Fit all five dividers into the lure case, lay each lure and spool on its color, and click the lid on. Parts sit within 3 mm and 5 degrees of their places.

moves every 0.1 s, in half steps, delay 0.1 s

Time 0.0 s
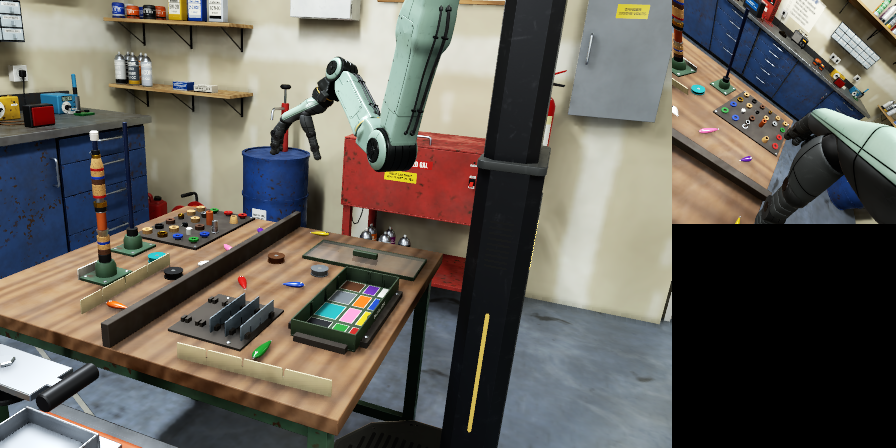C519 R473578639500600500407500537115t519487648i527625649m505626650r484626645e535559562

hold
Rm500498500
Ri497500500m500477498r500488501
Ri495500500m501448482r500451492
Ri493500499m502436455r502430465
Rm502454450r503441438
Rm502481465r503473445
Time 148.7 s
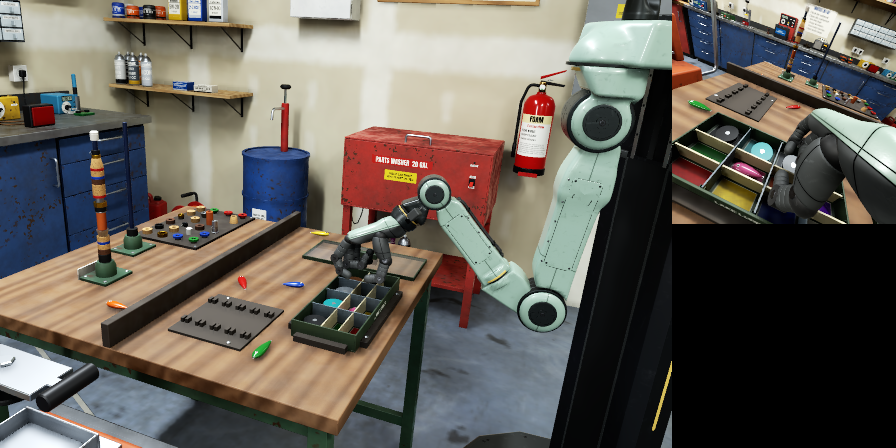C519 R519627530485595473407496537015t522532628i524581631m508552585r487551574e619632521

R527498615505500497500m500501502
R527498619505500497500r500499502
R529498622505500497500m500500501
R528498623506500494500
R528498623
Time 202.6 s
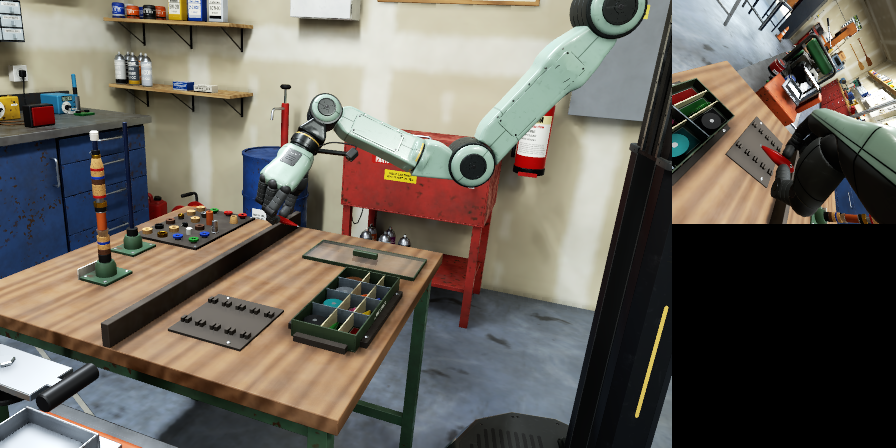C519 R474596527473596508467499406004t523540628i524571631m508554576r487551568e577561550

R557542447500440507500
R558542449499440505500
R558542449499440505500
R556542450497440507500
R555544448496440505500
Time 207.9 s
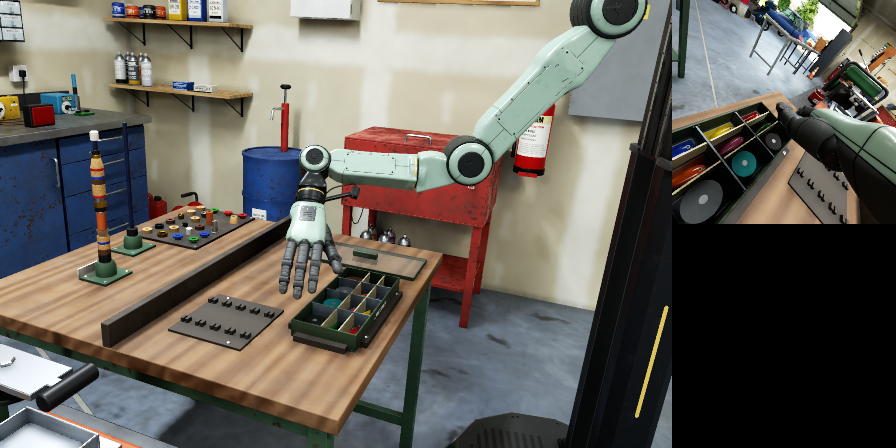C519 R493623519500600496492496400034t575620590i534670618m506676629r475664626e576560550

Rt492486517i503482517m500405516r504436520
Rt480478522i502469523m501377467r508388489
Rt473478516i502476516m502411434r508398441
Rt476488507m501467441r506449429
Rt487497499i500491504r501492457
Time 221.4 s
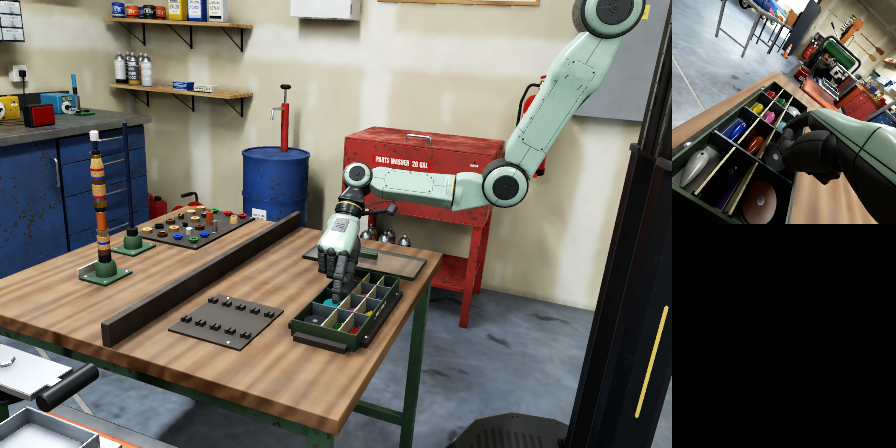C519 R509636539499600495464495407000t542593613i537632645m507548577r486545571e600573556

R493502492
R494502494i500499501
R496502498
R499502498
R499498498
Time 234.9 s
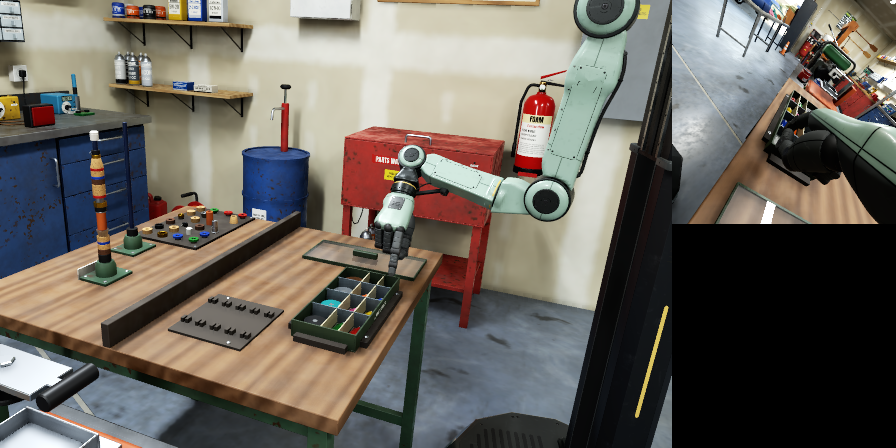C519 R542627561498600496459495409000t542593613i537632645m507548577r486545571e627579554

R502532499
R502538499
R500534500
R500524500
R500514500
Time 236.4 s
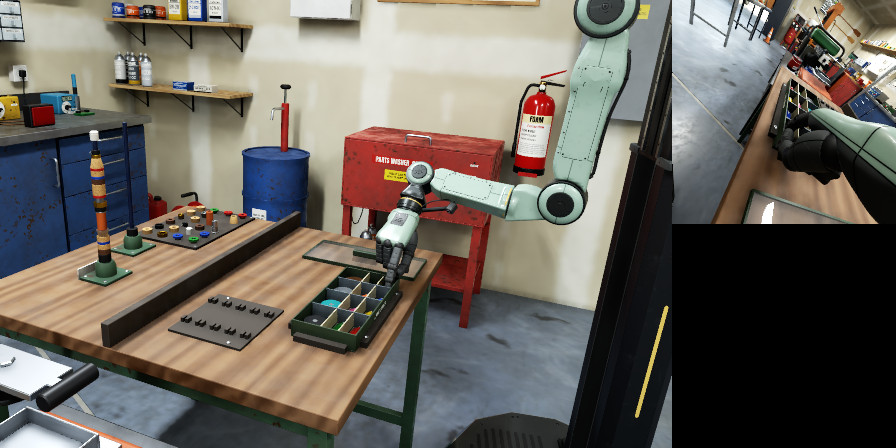C519 R544637559498600495445495417000t542593613i537634644m507548577r486545571e634580550

R512500504502516499500
R511500503503516501500i500497501
R508502498501514502500i500496501
R504502495500510500500
R503502493502508499500i500497501
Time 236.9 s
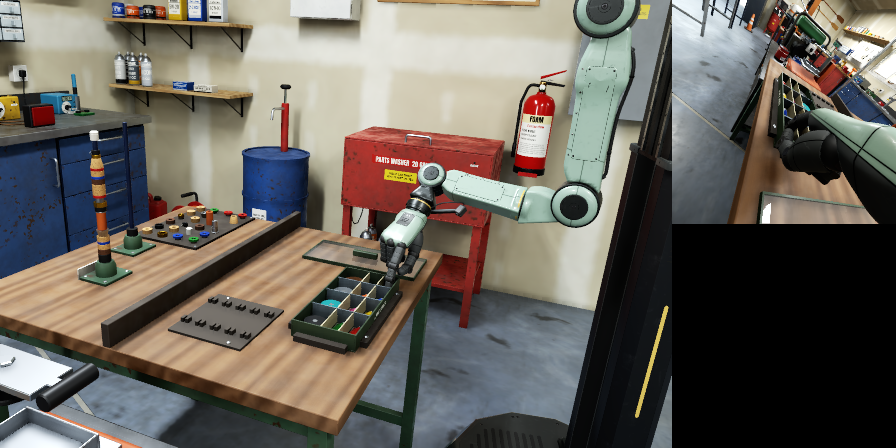C519 R547637559496600496434494425000t542593613i537631645m507548577r486545571e640580547

R501502495502508499500i500499501
R501502497
Ri500500501
R502498499i500499501
R502492499i500500501
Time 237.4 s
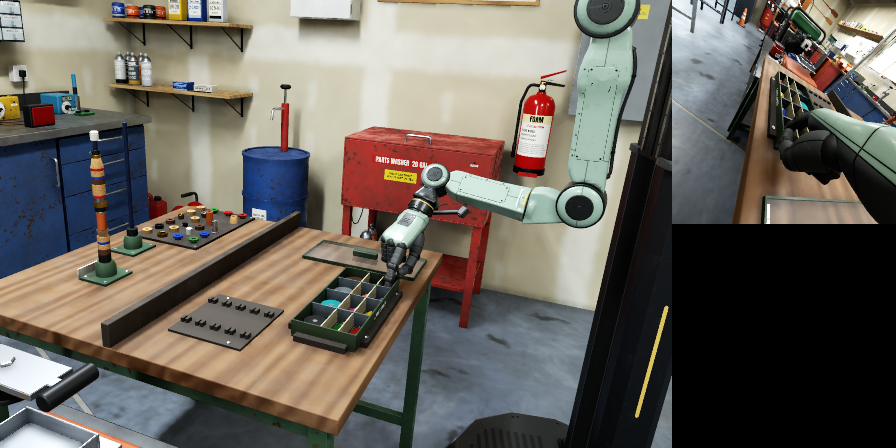C519 R547637558496600496430495428000t542593613i537631645m507548577r486545571e642580546

R500472500
R492454495i500501499
R467456473i500501499
R440472450500502500500
R433498447
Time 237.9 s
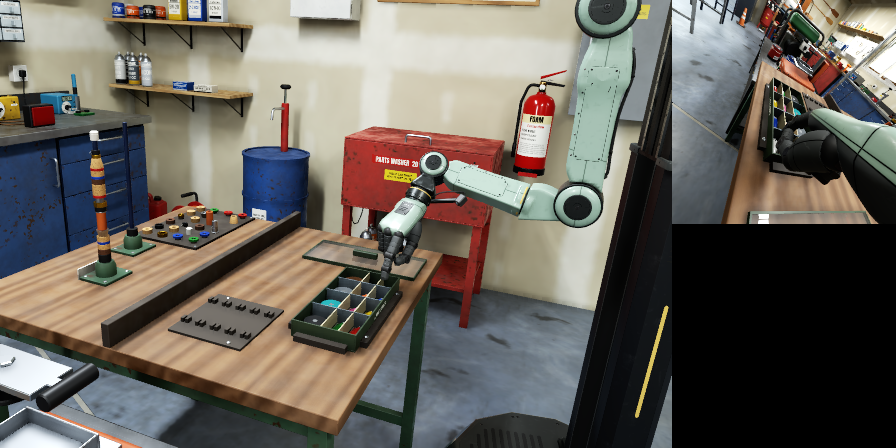C519 R543628554497600497430495428000t542593613i537631645m507548577r486545571e641580546

R444522454
R468536475
R490540492
R500532500498502501500
R501520502
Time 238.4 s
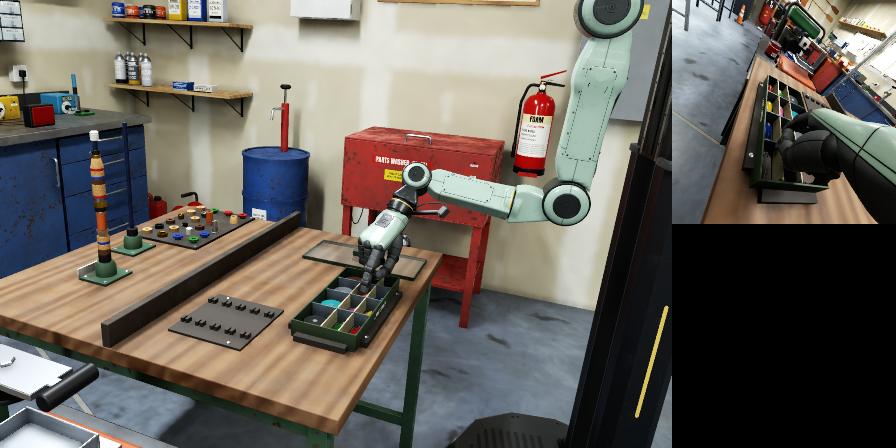C519 R533635546497600497430496429000t542593613i537631645m507548577r486545571e634580549

hold
R500504500
R501504497500504500500
R503502493500508500500
R504502491502508499500
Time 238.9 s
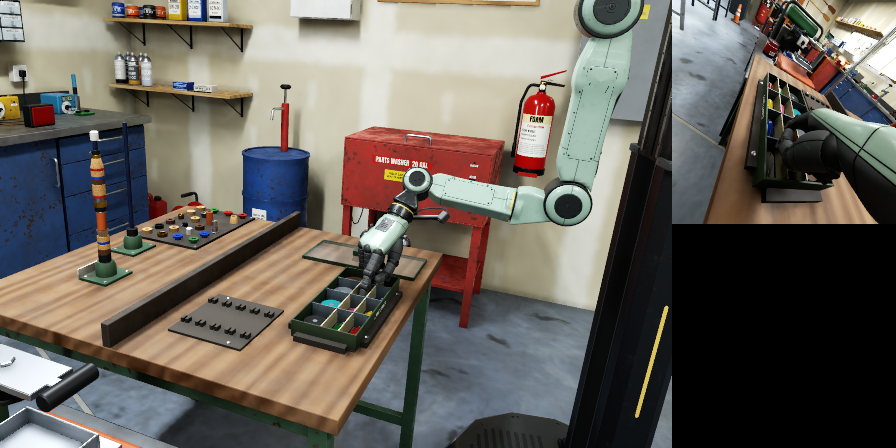C519 R533637546497600496428495431000t542593613i537632645m507548577r486545571e635580549

R502502492502508499500
hold
R502502499
R500498500
R500492500
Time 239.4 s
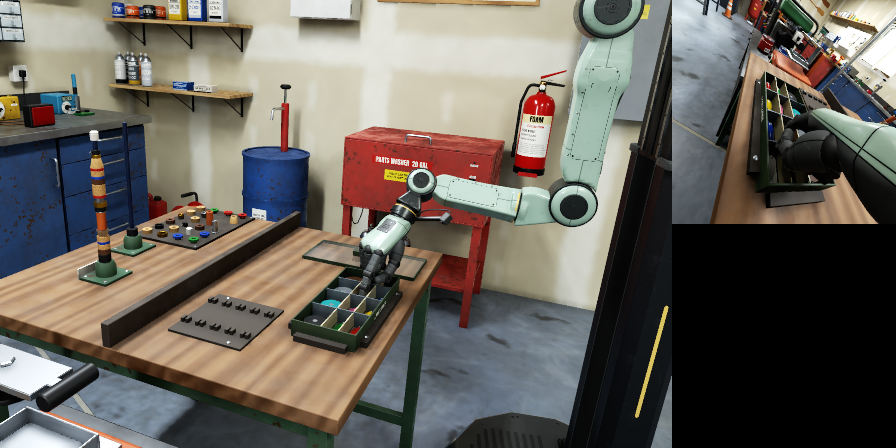C519 R533637545497600496425495434000t542593613i537632645m507548577r486545571e638580548

R500478500
R502464503
R508458521500496500500
R517464544500492500500
R523480561500490500500
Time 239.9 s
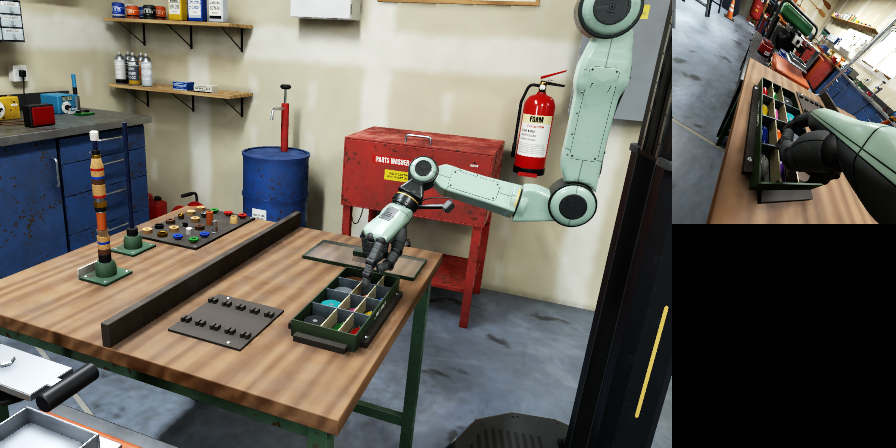C519 R535629548496600497426495433000t542593613i537632645m507548577r486545571e637580548

R524496567500490500500
R520502556500490500500
R515502540
R508500521501496497500
hold
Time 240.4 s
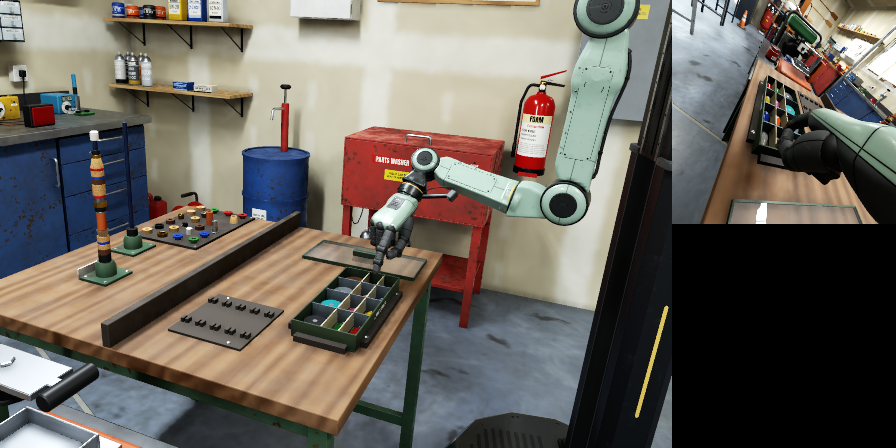C519 R540627562496600496432494427000t542593613i537632645m507548577r486545571e635580549

R500502500502500499500
hold
R500500500
R500502500
R500516500
R500530500
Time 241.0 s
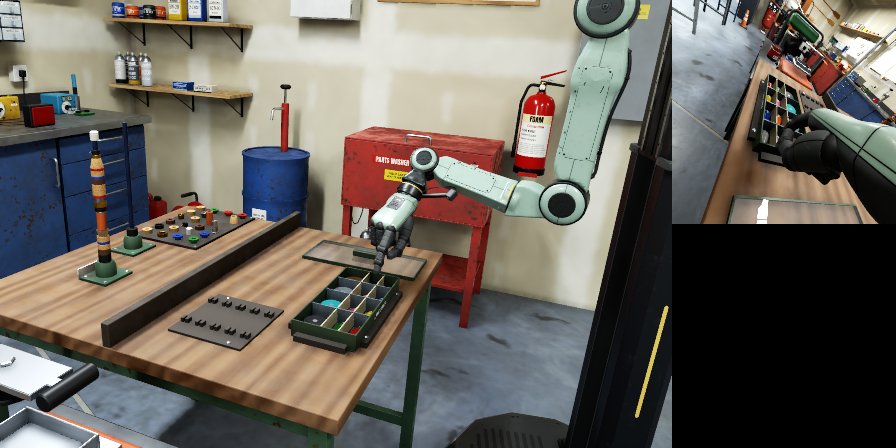C519 R540628562497600497432495427000t542593613i537632645m507548577r486545571e634580550

R500534500
R498530501
R500522500
R500514500
R500508500
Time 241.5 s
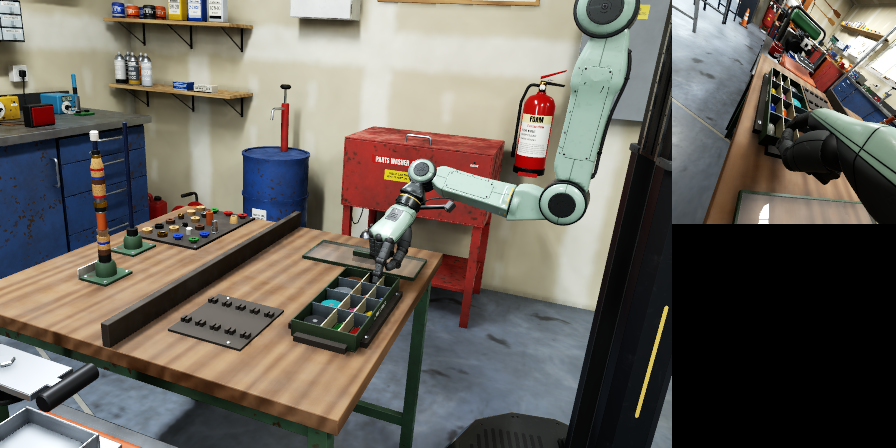C519 R540636562497600496432495427000t542593613i537632645m507548577r486545571e634580550

R498504501500498500500
R491502501500488500500
R479502501500478500500
R475502501500472500500
R475500501500472500500
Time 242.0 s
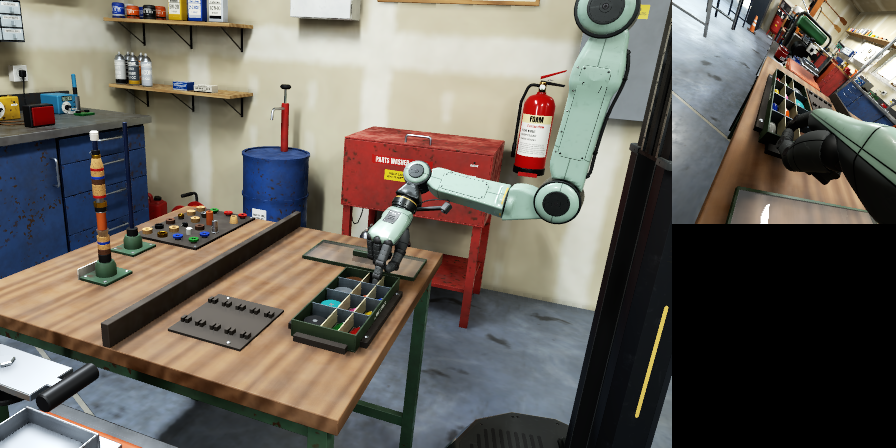C519 R537637562497600496441495420000t542593613i537632645m507548577r486545571e627579553

R481500504502480499500
R487500506502486499500
R491500505500488500500
R494502506500488500500
R494500506
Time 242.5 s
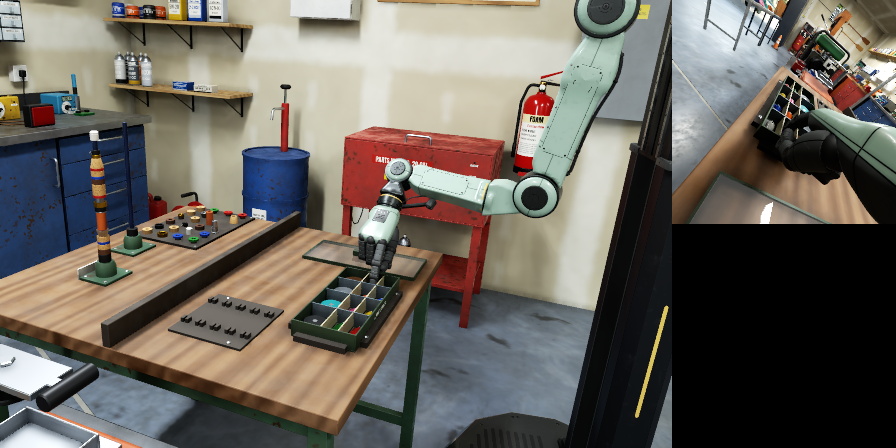C519 R533637563498600495454495411000t542593613i537633645m507548577r486545571e620578557

Ri499498501
R500496500
R502492499
R500478500
R502464499i500501500
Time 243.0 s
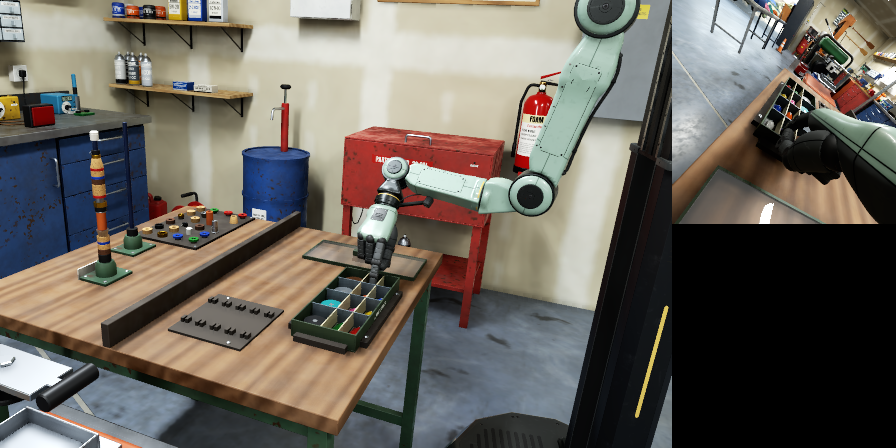C519 R533636564498600495457495410000t542593613i536631646m507548577r486545571e619578558

R517458494500498500500
R535464488
R538494489499498498500
R530526491499496498500
R516540495
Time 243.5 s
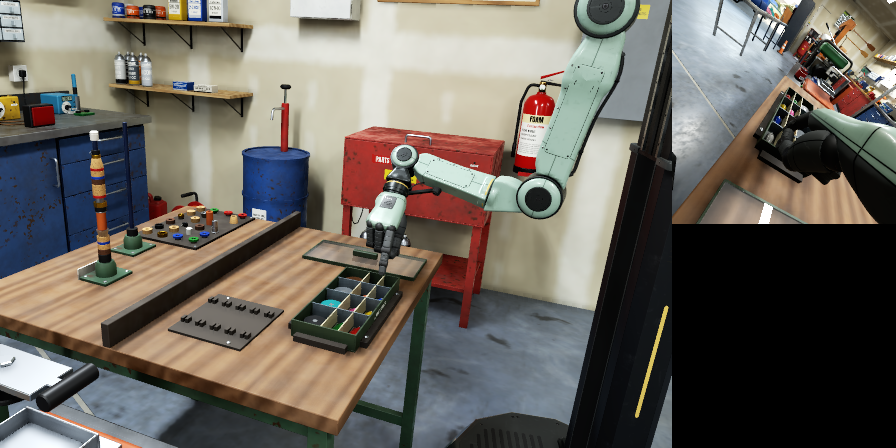C519 R538628562498600495458495409000t542593613i536632646m507548577r486545571e624579555

R504536500
R500526500
R500516500
R500508500
R500504500i501501499
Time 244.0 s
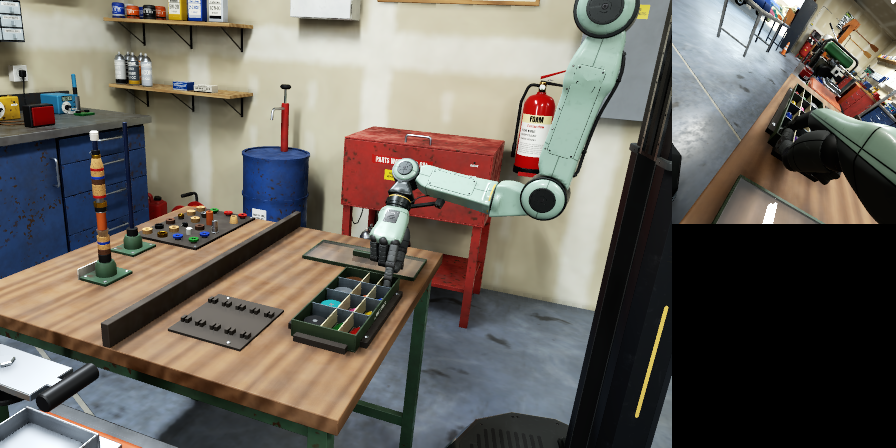C519 R540636561498600495460495409000t542593613i536632646m507548577r486545571e625579555

R497502499500496500500i501501499
R492502498502492499500
R490500499503488501500i500499500
R490500499501488502500
Ri500498501
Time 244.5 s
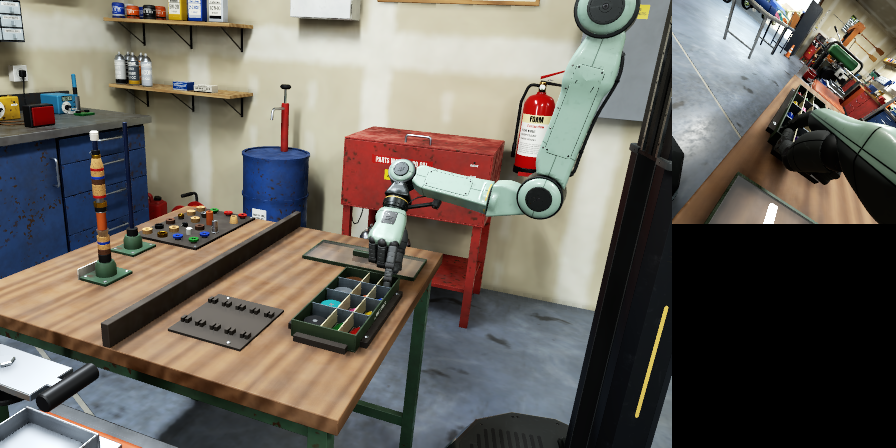C519 R539637561498600495466495406000t542593613i537633644m507548577r486545571e622579556

R499500498
R500496500
R500490500i499498501
R500474500
R496456498i499500500
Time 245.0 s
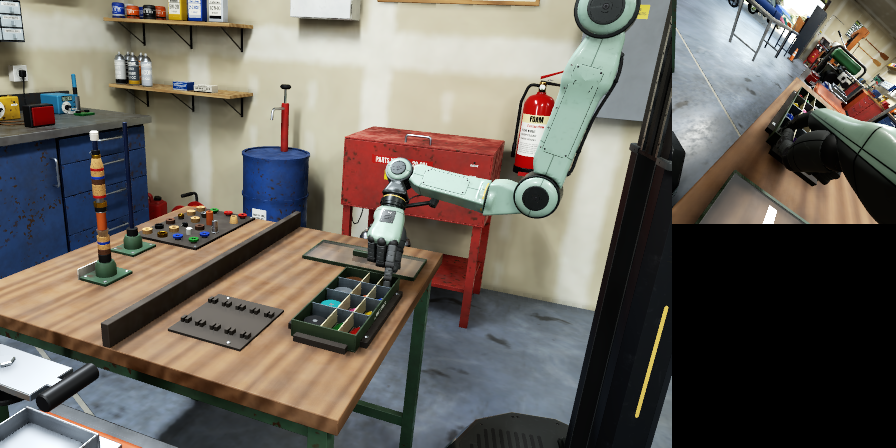C519 R538636561498600495467495406000t542593613i537631645m507548577r486545571e621579556

R478436490i500501499
R456426482
R443428476
R440436473
R449450477
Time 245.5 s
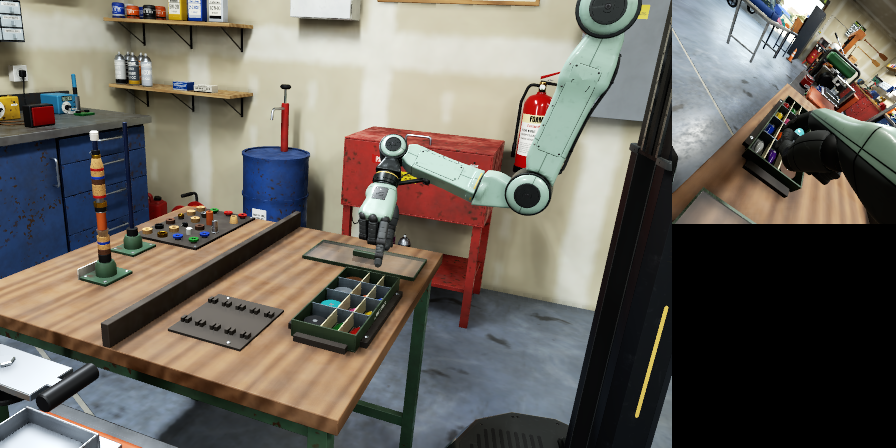C519 R530619558498600496467495406000t542593613i537632645m507548577r486545571e615577558

R465468484
R483484491
hold
hold
hold
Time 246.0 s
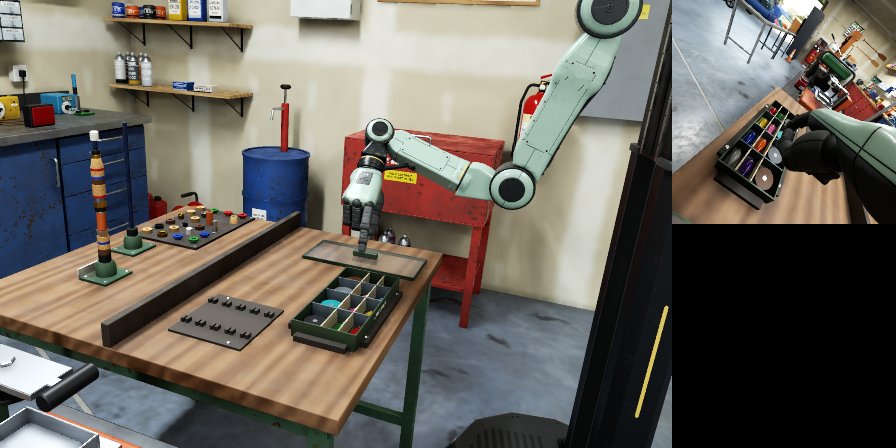C519 R522611554498600495467495406000t542593613i537632645m507548577r486545571e607575559

hold
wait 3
R495490484
R488478465
R479466445
R473458432
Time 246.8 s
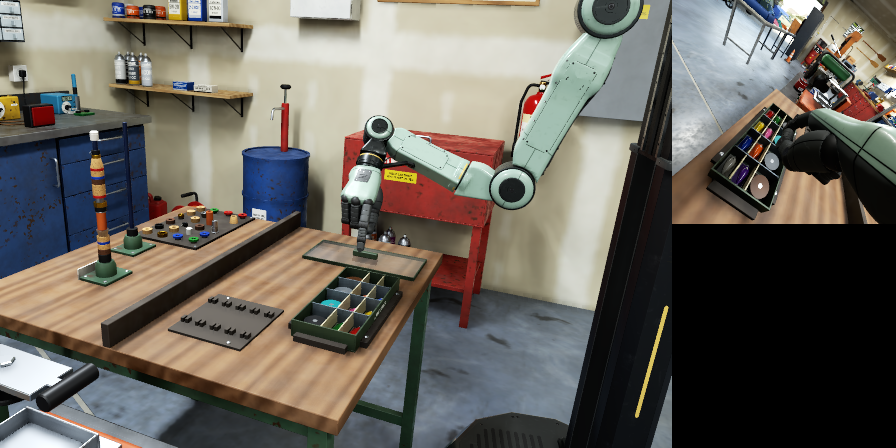C519 R520608549498600496467495406000t542593613i537632645m507548577r486545571e606575558

R472454430
R474456434
R480466447
R486476464
R494488483
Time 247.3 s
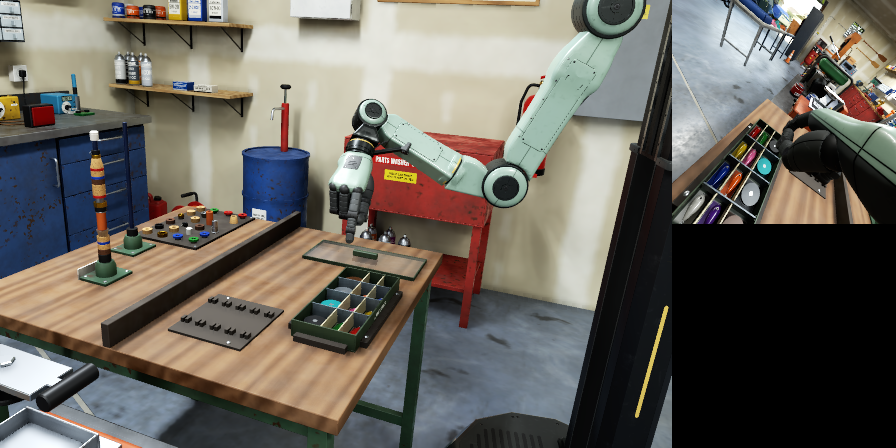C519 R514597532498600496467496406000t542593613i537632645m507548577r486545571e599573554

hold
hold
hold
R498520489
R496542474500502500500
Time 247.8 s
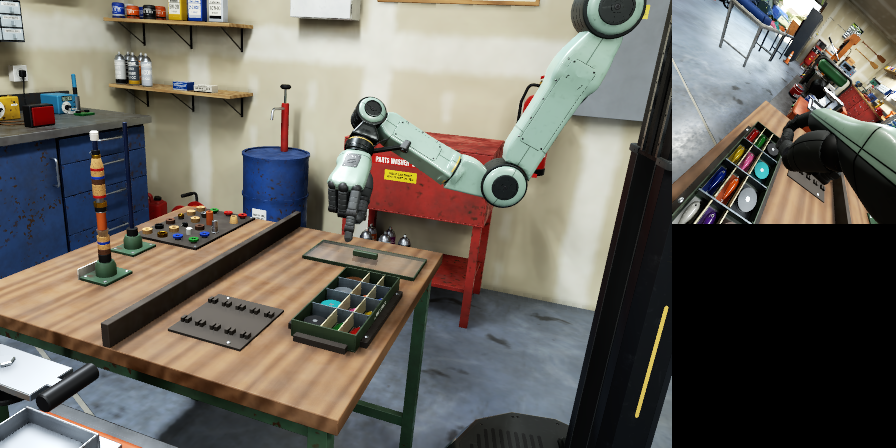C519 R513597531498600495467495406000t542593613i537632645m507548577r486545571e598572554

R495566461
R493582450500504500500
R492592444
R491594442498504501500
R494590452498504501500
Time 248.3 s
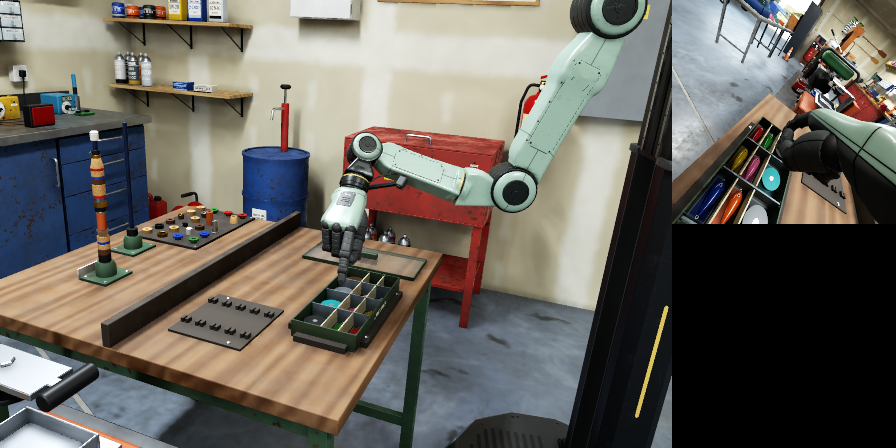C519 R511617518499600496465496407000t542593613i537632645m507548577r486545571e602574550

R495580465499504503500
R499564482
R500548496
R500530500
R500516500
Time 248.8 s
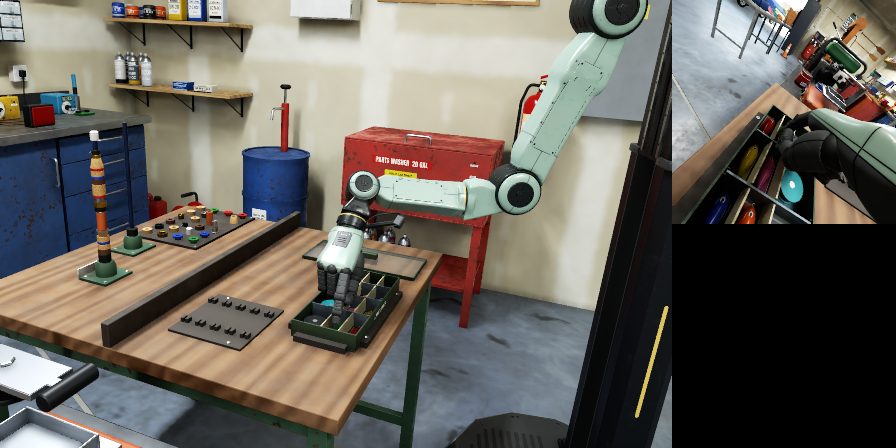C519 R510636512498600495463495407000t542593613i537632645m507548577r486545571e603574548

R500508500
R500504500
hold
R499502498500498500500i500499501
R498502497
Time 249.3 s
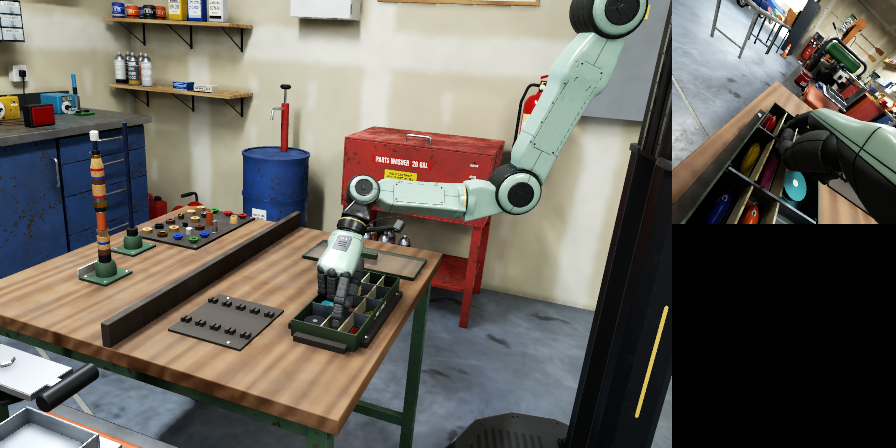C519 R510637512498600495463494407000t542593613i537632645m507548577r486545571e603574548

R497502495502498499500
R498502497502498499500
R500500500
R500498500i501499501
R502492499
